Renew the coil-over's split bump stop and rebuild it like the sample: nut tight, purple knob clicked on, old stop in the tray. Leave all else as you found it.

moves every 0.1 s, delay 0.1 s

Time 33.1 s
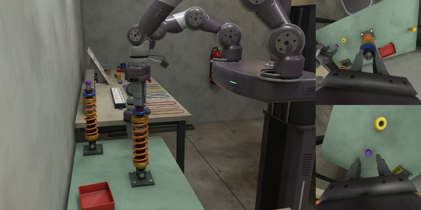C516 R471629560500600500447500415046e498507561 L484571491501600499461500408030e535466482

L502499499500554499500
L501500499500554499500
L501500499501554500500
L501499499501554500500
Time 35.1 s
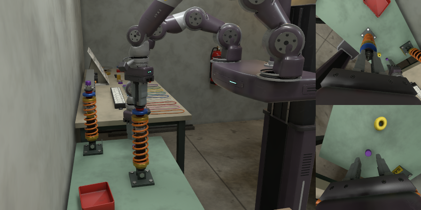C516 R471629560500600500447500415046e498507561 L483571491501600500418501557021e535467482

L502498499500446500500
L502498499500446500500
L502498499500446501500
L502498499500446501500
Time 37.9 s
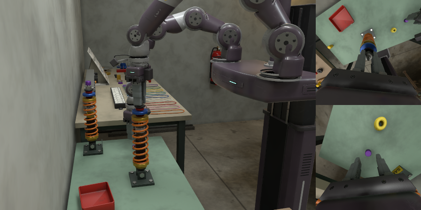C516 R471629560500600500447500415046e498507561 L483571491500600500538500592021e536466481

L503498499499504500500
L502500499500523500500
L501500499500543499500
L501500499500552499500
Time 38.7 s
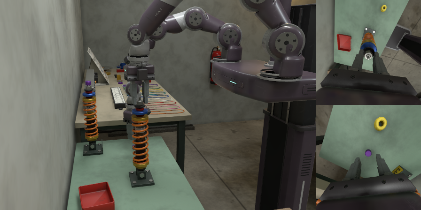C516 R471629560500600500447500415046e498507561 L484570491500600499597500525030e536466481

L501500500501554500500
L501500499501554500500
L502499499500554499500
L501499499500554499500
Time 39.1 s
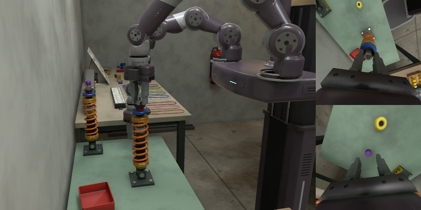C516 R471629560500600500447500415046e498507561 L484570491500600500585500447030e536466481

L501499500500554500500
L501499500500554500500
L502499499500554500500
L501499499500553499500
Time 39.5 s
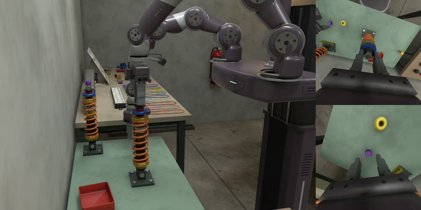C516 R471629560500600500447500415046e498507561 L484570491500600499521499402030e536466482

L501500499500554499500
L501500500500554500500
L502499500500554500500
L502499499500554500500
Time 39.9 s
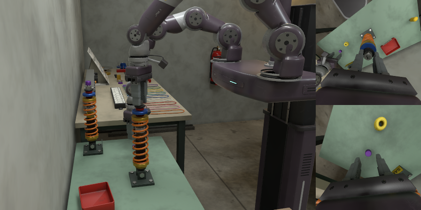C516 R471629560500600500447500415046e498507561 L484570491500600499444500417030e536467482

L501499499500554499500
L501499499500554499500
L501499500500554500500
L501500500501554500500
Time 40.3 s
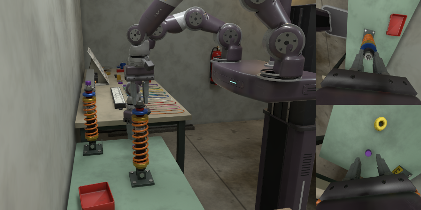C516 R471629560500600500447500415046e498507561 L484570491501600499401501483030e536467482

L501500499500554500500
L501499499500554500500
L502499500500550500500
L501499500500531500500
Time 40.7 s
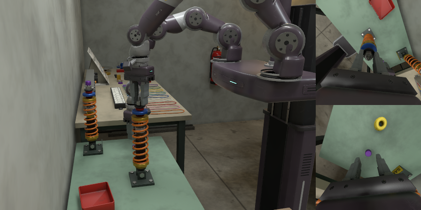C516 R471629560500600500447500415046e498507561 L484571491500600499420501560030e536467482

L501499499500511500500
L501499499500502500500
L501499499500500500470
hold
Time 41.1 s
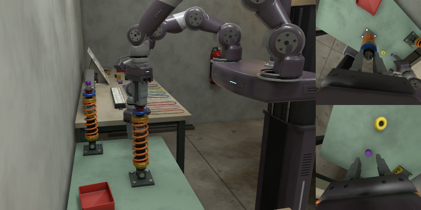C516 R471629560500600500447500415046e498507561 L484570491500600499439501580030e536467482

hold
L502499499
L502499499500496500500
L502499499500478500500
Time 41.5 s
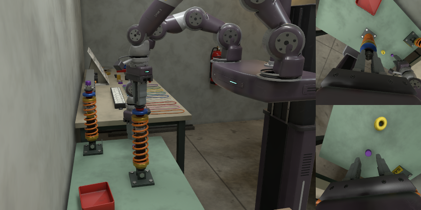C516 R471629560500600500447500415046e498507561 L483570491500600499439501579021e536467482

L502499499500458500500
L502499499500448500500
L502499499500446501500
L502499499500446501500
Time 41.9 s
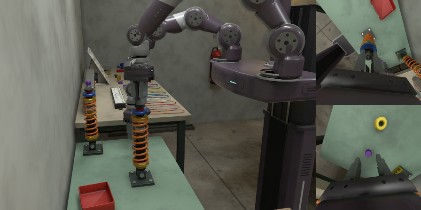C516 R471629560500600500447500415046e498507561 L483570491501600500408501539021e536467481

L502499499500446501500
L502498499500446500500
L502498499500446500500
L502498499500445501500
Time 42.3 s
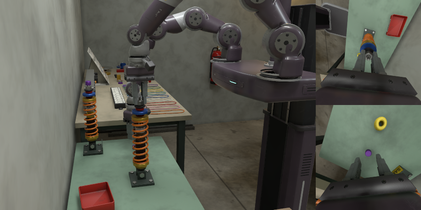C516 R471629560500600500447500415046e498507561 L484570491501600500408500461021e536467481

L502498499499445501500
L501498499499446501500
L501498499499446501500
L501498499499446501500
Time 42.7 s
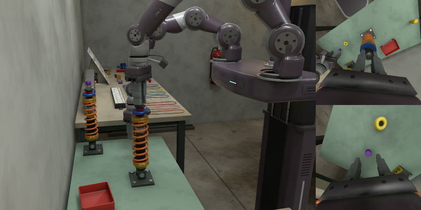C516 R471629560500600500447500415046e498507561 L484570491501600500465500406021e536467481

L501498499499446501500
L501498499499446501500
L501498499499446501500
L501498499499446501500
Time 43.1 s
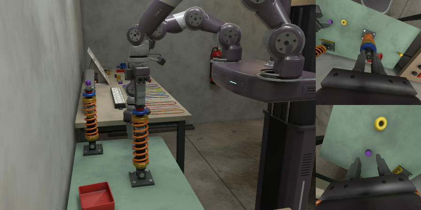C516 R471629560500600500447500415046e498507561 L484570491501600500544500410021e536467481

L502497498499447501500
L502497498499446501500
L502497498499446500500
L502497498499446500500
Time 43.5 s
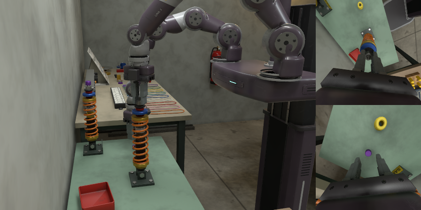C516 R471629560500600500447500415046e498507561 L484570491500600501595500469021e536466481

L502497498499446500500
L502497498499446500500
L502497498499446500500
L502497499499446500500
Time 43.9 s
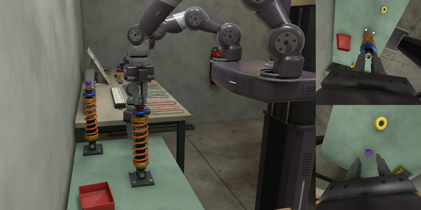C516 R471629560500600500447500415046e498507561 L483570491500600501588499547021e536466481

L502497499499450500500
L502497499499468500500
L502497499499488500500
hold
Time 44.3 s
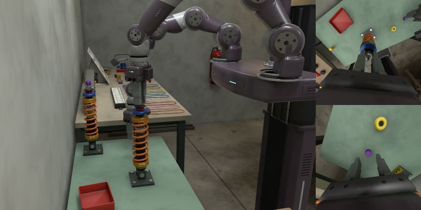C516 R471629560500600500447500415046e498507561 L483570491500600501540500591021e536466481

hold
L502497499499500500510
L502497499499500499509
hold
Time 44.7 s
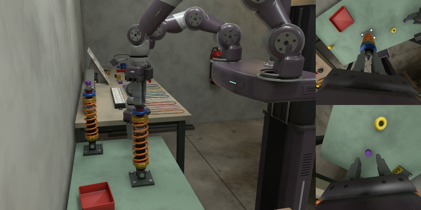C516 R471629560500600500447500415046e498507561 L483570491500600500538500592031e536466481

hold
L501500499500504500500
L501499499500523500500
L502499499500543500500
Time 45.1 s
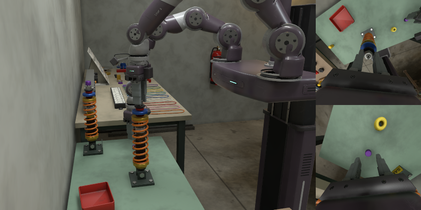C516 R471629560500600500447500415046e498507561 L484570491501600500540500591030e536466481

L502499499500552500500
L501500499500553500500
L501500499500554500500
L501499500500554499500
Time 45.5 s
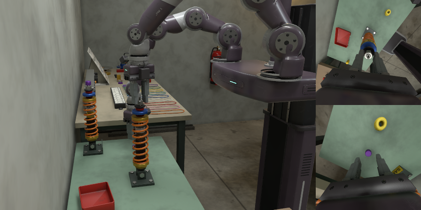C516 R471629560500600500447500415046e498507561 L484570491500600499590500544030e536466481

L501499500501554499500
L501499500501554499500
L502499499500554500500
L502499499500554500500
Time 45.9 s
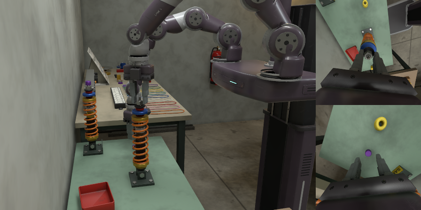C516 R471629560500600500447500415046e498507561 L484570491501600500594499465030e536467481

L501500499500554500500
L501500499500554499500
L501499499500554499500
L501499500500554500500
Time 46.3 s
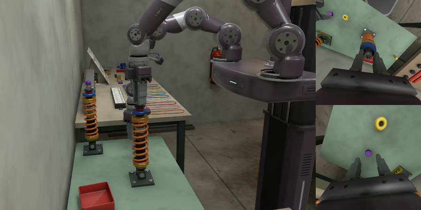C516 R471629560500600500447500415046e498507561 L484570491500600499540499408030e536467481

L501499500501554500500
L502499499500554499500
L502499499500554499500
L501500500500554500500
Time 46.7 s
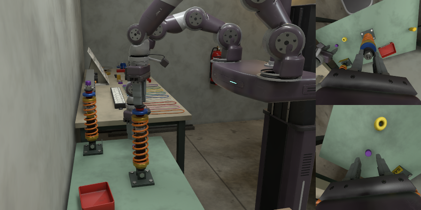C516 R471629560500600500447500415046e498507561 L484570491500600500461500408030e536466481

L501500500500554500500
L501499499500554500500
L501499499500554500500
L501499499500554499500
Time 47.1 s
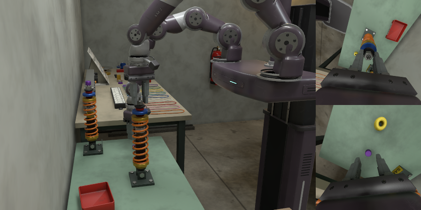C516 R471629560500600500447500415046e498507561 L484570491500600499407500464030e536467481

L502500500500554499500
L501500500500554500500
L501499499501554500500
L502499499501550500500
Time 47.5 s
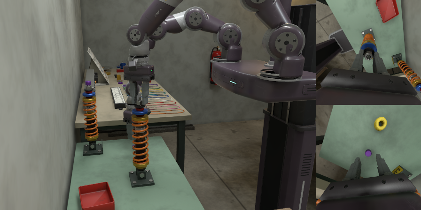C516 R471629560500600500447500415046e498507561 L484570491501600499409501542030e536467482

L502499499500532500500
hold
hold
L501499500500500500470
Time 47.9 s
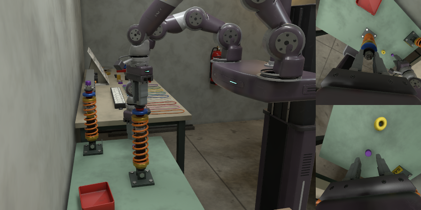C516 R471629560500600500447500415046e498507561 L484570491501600499440501580030e536467481

hold
hold
hold
L501499499500496500500
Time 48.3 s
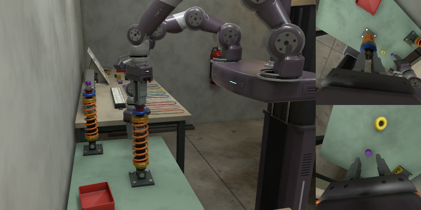C516 R471629560500600500447500415046e498507561 L484570491500600499440501580021e536467482

L501499499500477500500
L501499499500457501500
L502499499500448501500
L502499499500447501500
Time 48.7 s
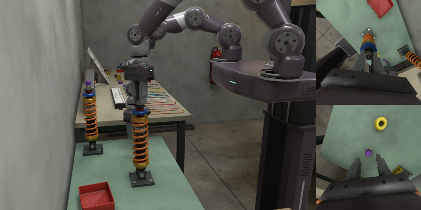C516 R471629560500600500447500415046e498507561 L484570491500600500412501548021e536467481

L502499499500446501500
L502499498500445501500
L502499498500446501500
L502498499499446501500
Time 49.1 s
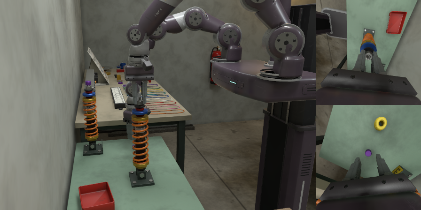C516 R471629560500600500447500415046e498507561 L483570491501600500405500470021e536467481

L502498499499446501500
L502498499500446501500
L502498499500446501500
L502498499499446501500
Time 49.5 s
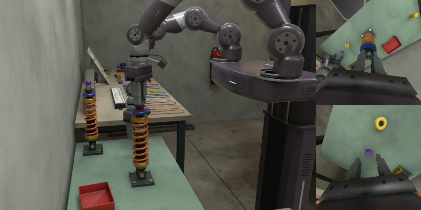C516 R471629560500600500447500415046e498507561 L483570491501600500456500410021e536467481

L502498499499446501500
L502498499499446501500
L502498499499446501500
L502498499499446501500
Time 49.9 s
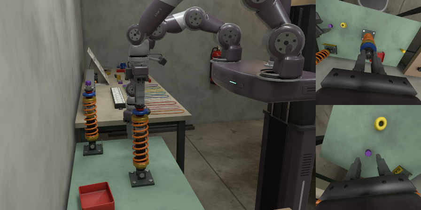C516 R471629560500600500447500415046e498507561 L483570491501600500534500406021e536467481

L502498499499446501500
L502497499499446501500
L502497499499446501500
L502497499499446501500
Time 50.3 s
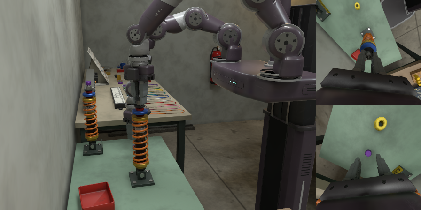C516 R471629560500600500447500415046e498507561 L483570491500600500591500459021e536467481

L502497499499446501500
L502497499499446501500
L502497499500446501500
L502497499500446501500
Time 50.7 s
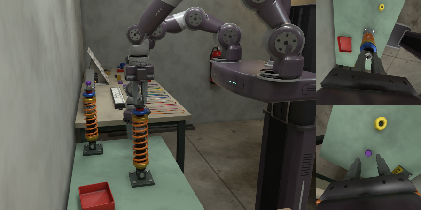C516 R471629560500600500447500415046e498507561 L484570491501600500593500538021e536466481

L502497499499446501500
L502497499499449501500
L502497499499468501500
hold
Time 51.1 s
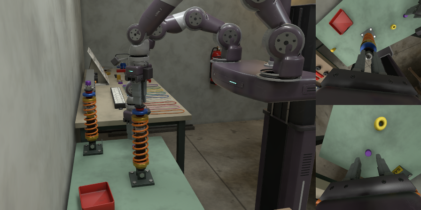C516 R471629560500600500447500415046e498507561 L484570491501600500542500591021e536466481

L501497499499498500500
hold
hold
L501497499500501500510
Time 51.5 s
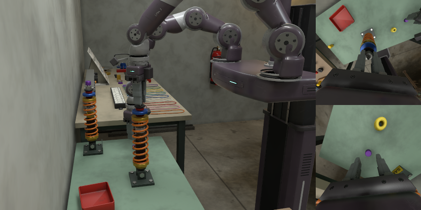C516 R471629560500600500447500415046e498507561 L484570491501600500538500592021e536467481

L502497499500501500509
L502498499499500500500
hold
L501499499500504500500
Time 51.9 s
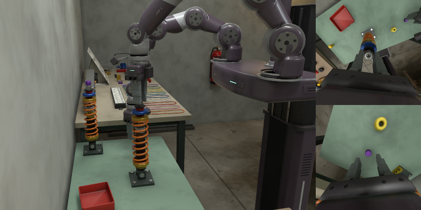C516 R471628560500600500447500415046e498507561 L484569491501600500538500592030e536466481

L501499499500523500500
L501500499500542500500
L501500500500552500500
L501499500500554500500
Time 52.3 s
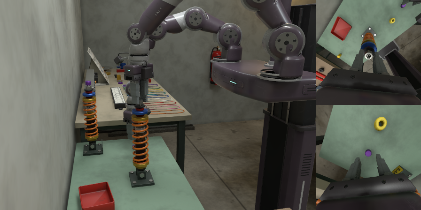C516 R471629560500600500447500415046e498507561 L484569491500600499573500568030e536466481

L502499500500554499500
L502499499501554499500
L501500499501554499500
L501500499500554500500
